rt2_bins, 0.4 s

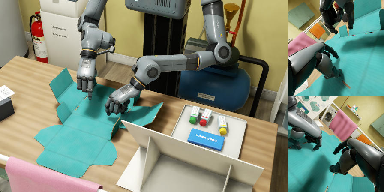R 579 -94 89, 20 5 -98, 95 24 20, 25, tips 17 17 123, 26 75 125, 6 44 75, -13 40 67. L 581 22 25, 16 -11 -98, -78 59 -20, 25, tips 17 -18 123, 26 -75 125, 6 -44 75, -13 -40 67. Base. Camera 1553 476 1001, -73 -25 -64, -35 93 3

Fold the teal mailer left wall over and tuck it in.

0 128 128 128 128 128 128 189 128 128 128 128 128 128 128 128 128 128 128 128 128 129 150 128 128 128 184 128 128 128 128 128 128 128 128 128 128 128 128 128 128 128
